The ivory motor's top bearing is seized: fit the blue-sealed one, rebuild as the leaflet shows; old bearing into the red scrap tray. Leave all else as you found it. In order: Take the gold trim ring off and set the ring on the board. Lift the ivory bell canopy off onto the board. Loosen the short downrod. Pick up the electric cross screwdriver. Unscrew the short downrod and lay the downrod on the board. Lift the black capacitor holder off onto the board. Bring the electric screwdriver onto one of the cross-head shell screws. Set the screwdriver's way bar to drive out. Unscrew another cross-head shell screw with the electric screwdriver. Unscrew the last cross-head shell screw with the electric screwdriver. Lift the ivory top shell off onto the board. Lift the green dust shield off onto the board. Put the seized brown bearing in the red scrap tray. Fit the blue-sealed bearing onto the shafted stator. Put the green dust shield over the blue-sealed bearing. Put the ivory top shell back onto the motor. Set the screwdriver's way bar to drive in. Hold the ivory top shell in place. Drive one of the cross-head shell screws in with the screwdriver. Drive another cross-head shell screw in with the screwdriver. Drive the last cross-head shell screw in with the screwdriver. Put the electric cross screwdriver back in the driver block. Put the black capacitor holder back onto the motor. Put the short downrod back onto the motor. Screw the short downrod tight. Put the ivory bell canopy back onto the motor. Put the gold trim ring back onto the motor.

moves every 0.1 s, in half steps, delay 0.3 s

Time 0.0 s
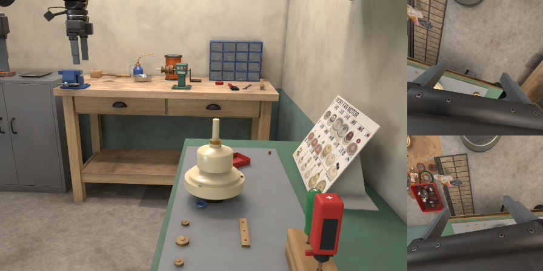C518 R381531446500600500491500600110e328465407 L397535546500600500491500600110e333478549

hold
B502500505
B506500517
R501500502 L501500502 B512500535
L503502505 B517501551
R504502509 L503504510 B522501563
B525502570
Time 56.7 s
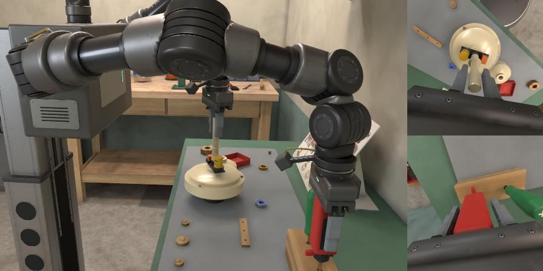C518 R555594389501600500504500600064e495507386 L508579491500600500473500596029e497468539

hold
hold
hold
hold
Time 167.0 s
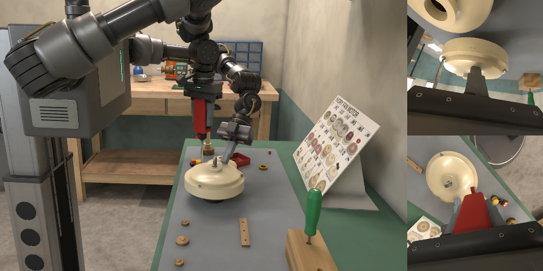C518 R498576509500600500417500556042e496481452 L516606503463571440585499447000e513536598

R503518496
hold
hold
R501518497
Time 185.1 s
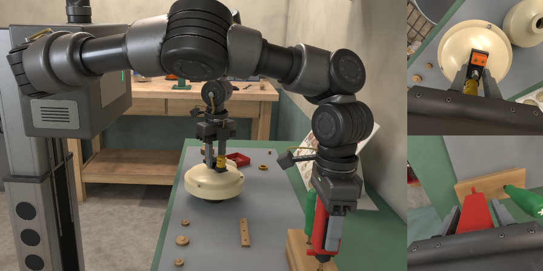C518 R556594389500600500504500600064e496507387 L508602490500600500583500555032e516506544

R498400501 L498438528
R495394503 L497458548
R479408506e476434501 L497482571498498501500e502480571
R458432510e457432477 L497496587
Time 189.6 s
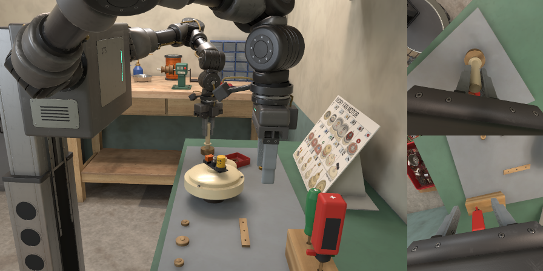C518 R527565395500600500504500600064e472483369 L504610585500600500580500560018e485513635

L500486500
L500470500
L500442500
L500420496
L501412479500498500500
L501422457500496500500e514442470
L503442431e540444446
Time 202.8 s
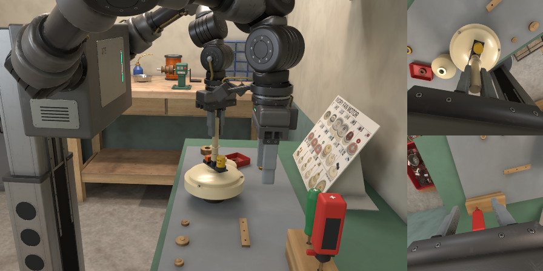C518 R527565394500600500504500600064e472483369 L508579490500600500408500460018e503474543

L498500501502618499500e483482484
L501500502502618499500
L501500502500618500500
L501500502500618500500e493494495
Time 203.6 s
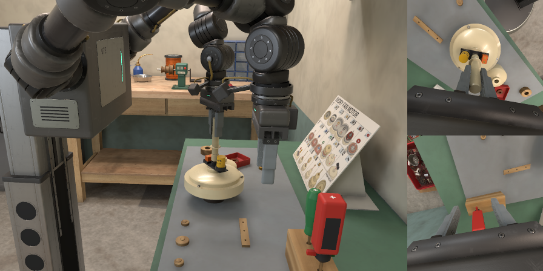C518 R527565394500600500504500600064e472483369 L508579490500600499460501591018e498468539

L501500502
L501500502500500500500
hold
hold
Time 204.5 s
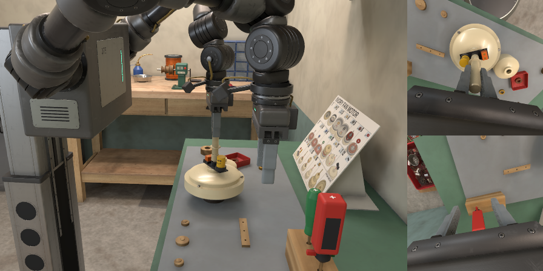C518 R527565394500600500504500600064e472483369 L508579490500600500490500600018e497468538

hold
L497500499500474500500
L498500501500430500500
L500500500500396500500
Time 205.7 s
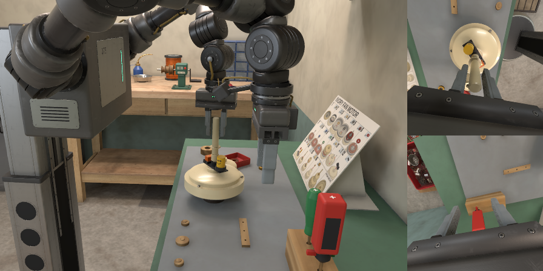C518 R527565394500600500504500600064e472483369 L508579490500600500401500512029e503474543

L500500500500382500500e512516505
L500500500500382500500
L498500501500384500500
L498500501500382500500
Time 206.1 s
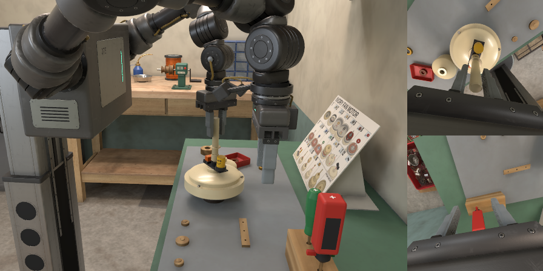C518 R527565394500600500504500600064e472483369 L508579490500600500425500434029e505477545

L500500500500382500500e509516504
L500500500500382500500
L500500500500382500500
L500500500500382500500
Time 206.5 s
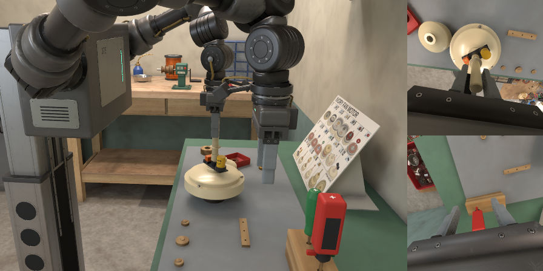C518 R527565395500600500504500600064e472483369 L508579490500600500508500400029e508482547

L500500500500382500500e508516503
L500500500500382500500
L500500500500382500500
L500500500500382500500e508518503
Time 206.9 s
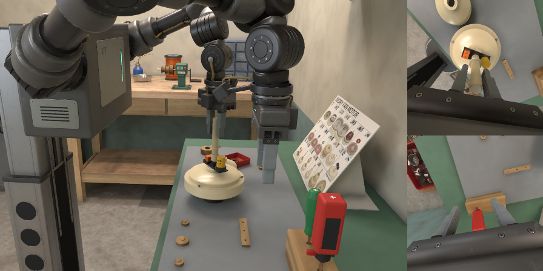C518 R527565394500600500504500600064e472483369 L508579490500600500573500431029e510485548

L500500500500382500500e503506501
L498500501500380500500e497494499
L498500501500382500500
L498500501500408500500e502502504
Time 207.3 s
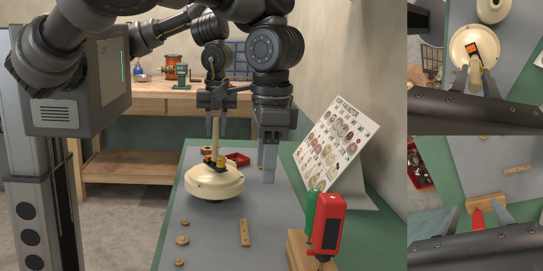C518 R527565394500600500504500600064e472483369 L508579490501600500600499508029e512489548

L500500500498452501500
hold
L500500500500498500500
L498500501500500500480
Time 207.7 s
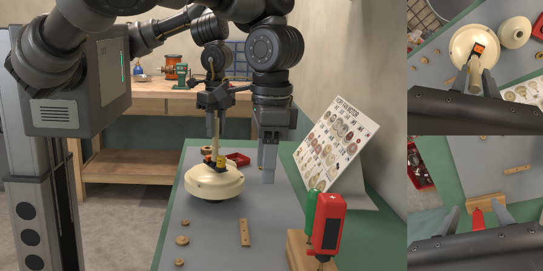C518 R527565394500600500504500600064e472483369 L508579490501600500570500572029e512489548

hold
hold
hold
hold
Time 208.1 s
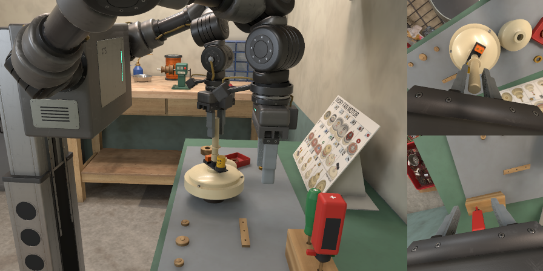C518 R527565394500600500504500600064e472483370 L508579490500600500568500573029e512489548

hold
L500500500500524500500
L500500500500570500500
L500500500500604500500
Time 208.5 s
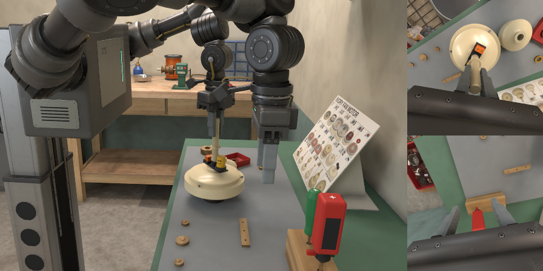C518 R527565394500600500504500600064e472483369 L508579490500600500568500573018e512489548

L500500500500616500500e490480494
L500500500502616499500
L500500500502618499500
L500500500500618500500e489482492
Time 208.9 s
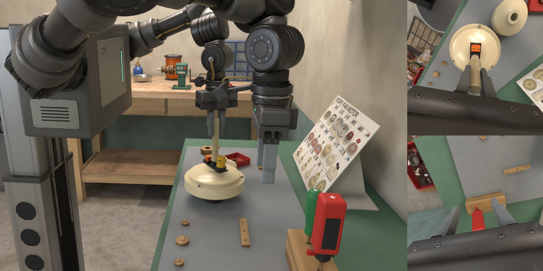C518 R527565395500600500504500600064e472483370 L508579490500600500596500530018e511488548

L500500500500618500500
L498500501500618500500
L498500501500616500500e487480493
L498500501500618500500
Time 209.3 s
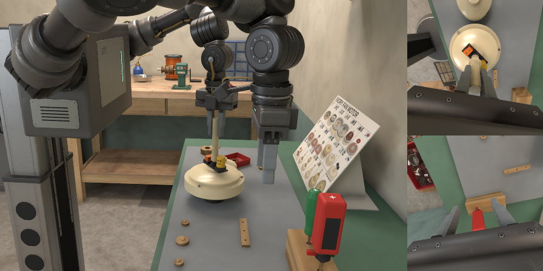C518 R527565395500600500504500600064e472483369 L508579490500600500580500440018e509483547

L498500501500618500500
L498500501500618500500e487482488
L500500500500618500500
L498500501500618500500
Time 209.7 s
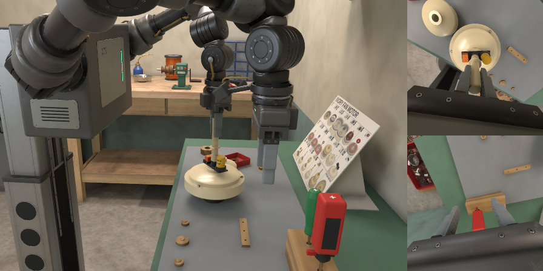C518 R527565394500600500504500600064e472484370 L508579490500600500520500402018e507480546

L498500501500618500500e486482489
L499500503500618500500
L499500503502618499500
L500500500502620499500e484482486
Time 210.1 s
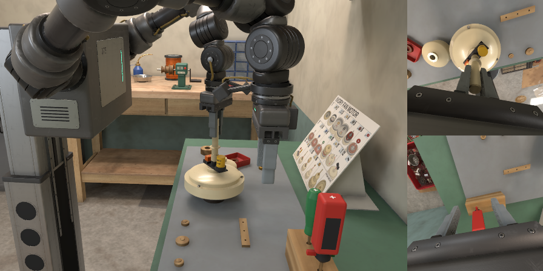C518 R527565394500600500504500600064e472483369 L508579490500600499441500419018e505476544

L500500500502618499500
L501500502501618502500
L501500502500618500500e483482484
L501500502500616500500
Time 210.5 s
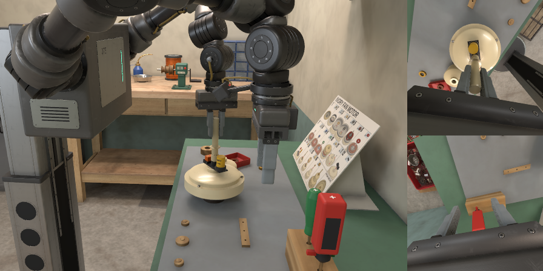C518 R527565394500600500504500600064e472483369 L508579490500600500401500490018e502472542

L498500501502618499500
L498500501502618499500e498500496
L501500502502618499500
L501500502500592500500
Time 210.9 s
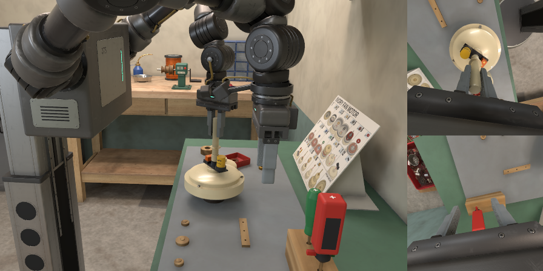C518 R527565395500600500504500600064e472483369 L508579490500600499426500567018e498469539

L501500502500548500500
hold
hold
hold
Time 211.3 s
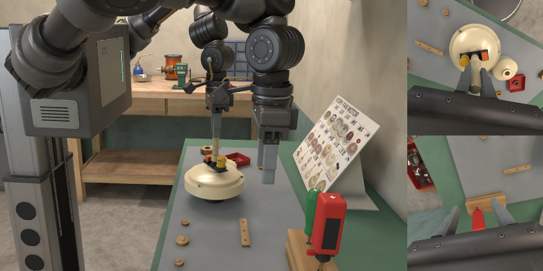C518 R527565394500600500504500600064e472483369 L508579490500600499488501599018e498468539

hold
hold
hold
L501500502500500500511
hold
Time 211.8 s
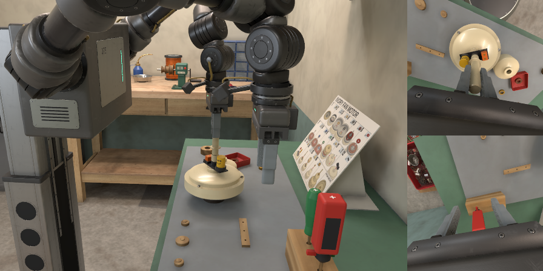C518 R527565394500600500504500600064e472483369 L508579490500600500490500599018e497468538

hold
hold
L500500500500476500500
L500500500500430500500
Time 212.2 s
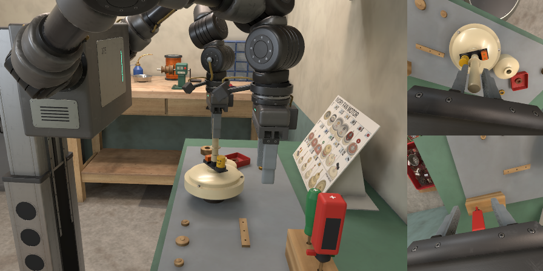C518 R527565394500600500504500600064e472483369 L508579490500600500490500599029e497468539

L500500500500396500500e511512508
L500500500500384500500
L498498501500382500500
L498500501500382500500
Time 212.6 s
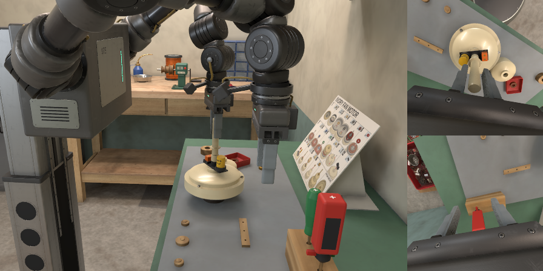C518 R527565394500600500504500600064e472483369 L508579490500600500469500595029e498469539

L498500501500382500500
L500500500500382500500e513514507
L500500500500382500500
L500500500500384500500
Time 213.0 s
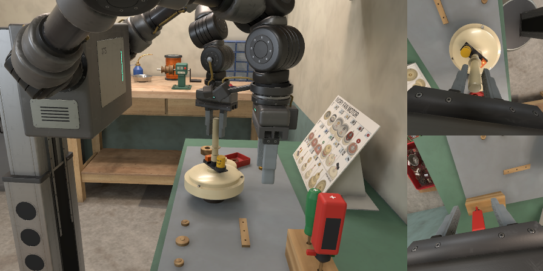C518 R527565394500600500504500600064e472483369 L508579490500600500409500542029e501472542

L500500500500382500500
L500500500500384500500e510516506
L500500500500382500500
L500500500500382500500
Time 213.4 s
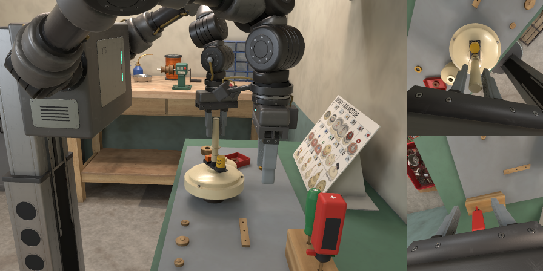C518 R527565394500600500504500600064e472483369 L508579490500600500412500452029e505477544

L498500501500382500500
L499500503500384500500e509516504
L501500502500382500500
L500500500501382502500
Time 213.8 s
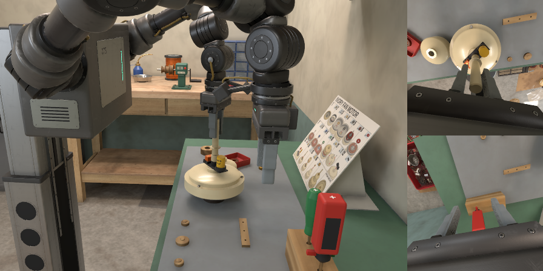C518 R527565394500600500504500600064e472483369 L508579490500600500477500403029e508481546

L499500498501382502500e509518500
L500500500500382500500
L500500500500382500500
L498500501500382500500
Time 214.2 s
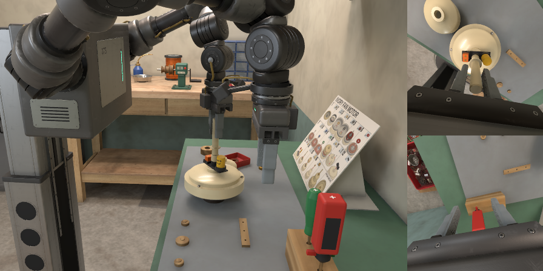C518 R527565395500600500504500600064e472483369 L508579490500600500557500418029e510484547

L500500500500382500500e505512502
L500500500500382500500
L500500500500384500500
L498500501500384500500e499498498
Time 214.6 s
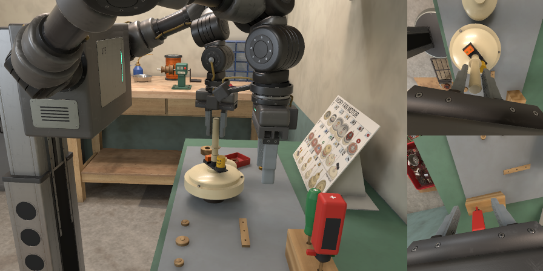C518 R527565394500600500504500600064e472483369 L508579490500600500597500477029e511488548

L500500500500408500500
L498500501500452500500
L498500501
L501498502500498500500
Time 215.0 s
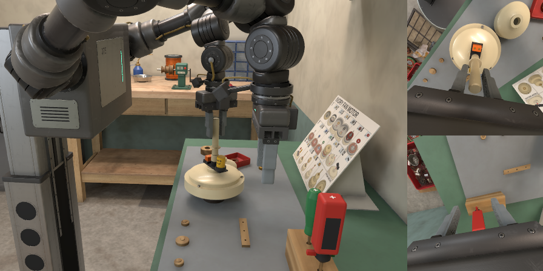C518 R527565395500600500504500600064e472483369 L508579490501600500577500564029e512489548

L500500500500500500480
L500500500
hold
hold
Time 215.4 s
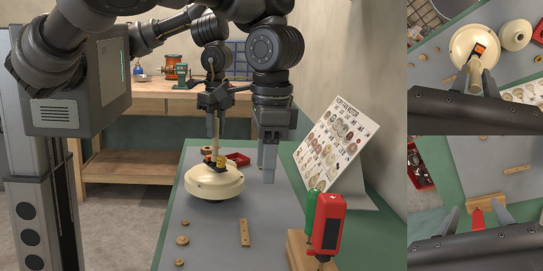C518 R527565394500600500504500600064e472483369 L508579490500600500568500573029e512489548

hold
hold
L500500500500526500500e495490498
L500500500500570500500
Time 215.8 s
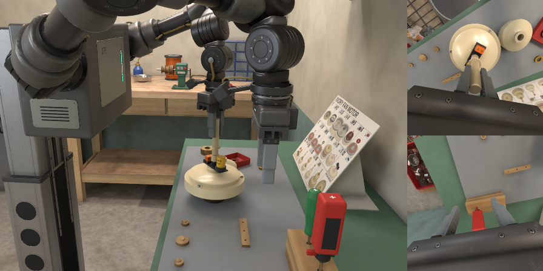C518 R527565394500600500504500600064e472483369 L508580490500600500568500573018e512489548

L500500500500604500500
L500500500500616500500e490480494
L500500500500616500500
L498500501500616500500
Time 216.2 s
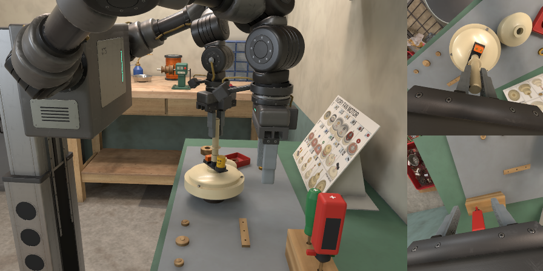C518 R527565395500600500504500600064e472484370 L508580490500600500588500548018e511487548

L498500501500618500500
L500500500500618500500e487478493
L500500500500618500500
L498500501500618500500
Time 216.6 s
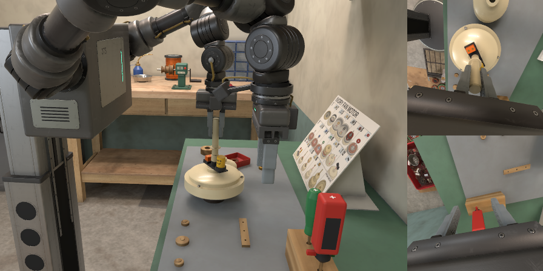C518 R527565395500600500504500600064e472483370 L508580490500600500598500478018e509484547

L498500501500618500500
L501500502500618500500e487478491
L498500501500618500500
L498500501500618500500
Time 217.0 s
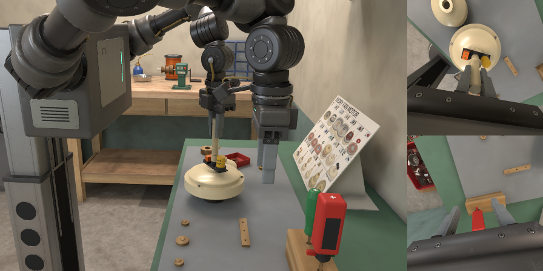C518 R527565394500600500504500600064e472484370 L508580490500600500549500413018e507480546

L498500501502618499500
L501500502500618500500e483480488
L499500503500616500500
L498500501500618500500
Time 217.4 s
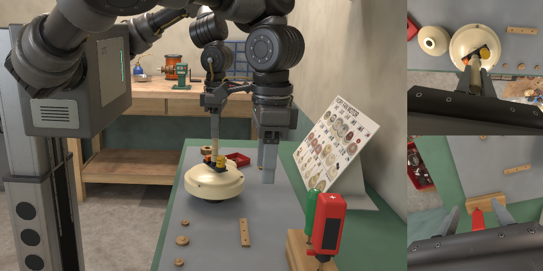C518 R527565394500600500504500600064e472483369 L508580490500600500458500409018e504476543

L500500500502620499500
L500500500502618499500e484482486
L501500502500618500500
L501500502500618500500
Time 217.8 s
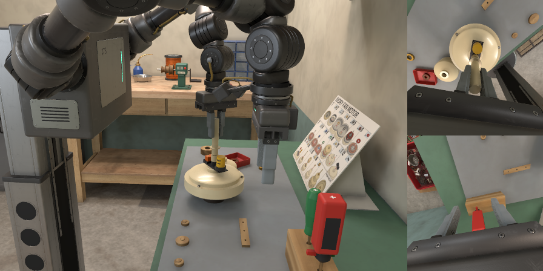C518 R527565394500600500504500600064e472484370 L508580490500600499408500460018e502473542

L500500500500618500500
L500500500502616499500e495494494
L500500500500618500500
L501500502500618500500
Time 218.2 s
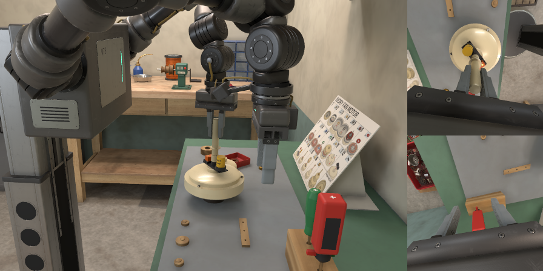C518 R527565394500600500504500600064e472483370 L508580490500600499409500541018e499470540

L499500503500594500500
L498498501500550500500
hold
hold
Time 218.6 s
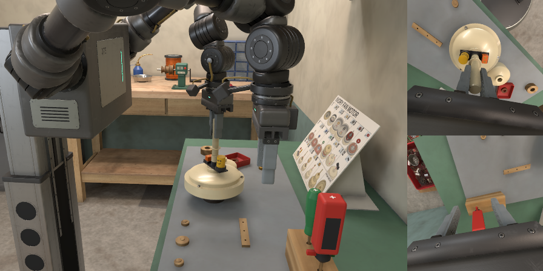C518 R527565394500600500504500600064e472483370 L508580490500600500469500595018e498468538

hold
hold
hold
hold
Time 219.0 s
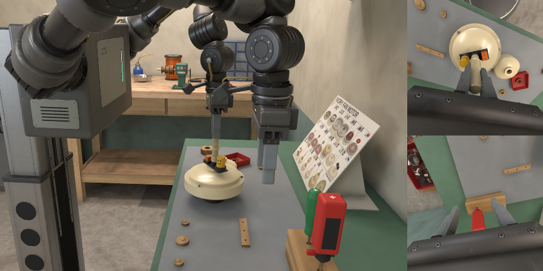C518 R527565394500600500504500600064e472483369 L508580490500600500490500600018e497468538

L499498503
hold
hold
hold
L498498501502500499511
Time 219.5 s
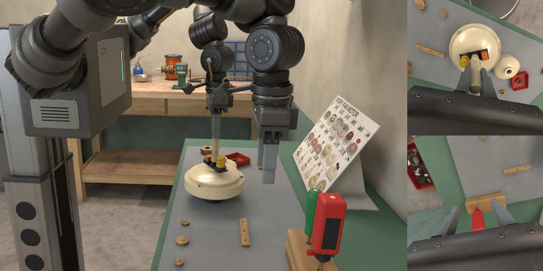C518 R527565394500600500504500600064e472483370 L508580490500600500490500600018e497468538

hold
hold
hold
hold
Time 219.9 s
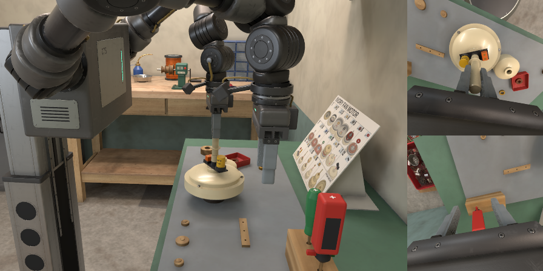C518 R527565394500600500504500600064e472483369 L508580490500600500490500600018e497468538

hold
hold
hold
L500500500500476500500
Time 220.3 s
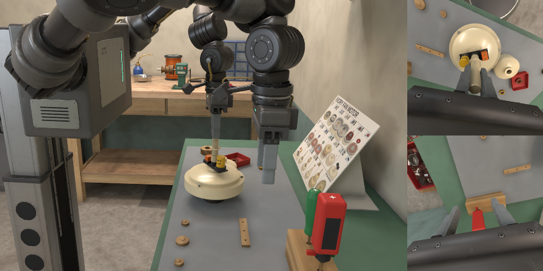C518 R527565394500600500504500600064e472483369 L508580490500600500490500600025e497468538

L500500500500434500500
L500500500500400500500e512510510
L500500500500388500500
L500500500500388500500
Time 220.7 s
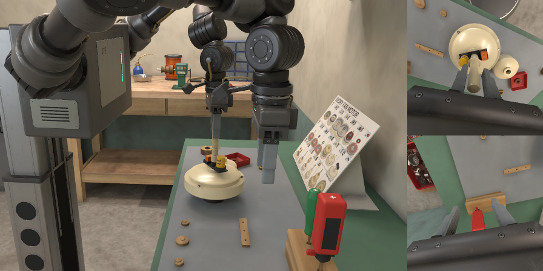C518 R527565394500600500504500600064e472483370 L508580491500600500484500599029e497468538

L500498500500388500500
L500500500500386500500e513514512
L500500500500388500500
L498500501500386500500
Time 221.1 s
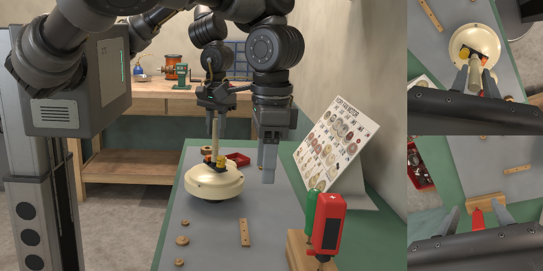C518 R527565395500600500504500600064e472483369 L508580490500600500422500563029e500471540

L498500501500386500500
L500500500499388498500e511514508
L500500500500388500500
L500500500500388500500
